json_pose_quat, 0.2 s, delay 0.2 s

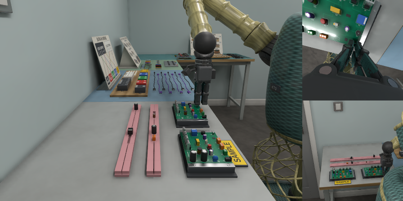R 482 -45 45, 0 0 -100, -6 -100 0, 7. Camera 729 772 327, -5 -95 -32, -100 5 -1
{"arm": {"position": [0.482, -0.045, 0.045], "rotation": [0.000, -1.000, 0.031, 0.000], "gripper": 0.007}}

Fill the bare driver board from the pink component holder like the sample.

{"arm": {"position": [0.481, -0.045, 0.041], "rotation": [-0.001, -1.000, 0.031, 0.002], "gripper": 0.000}}
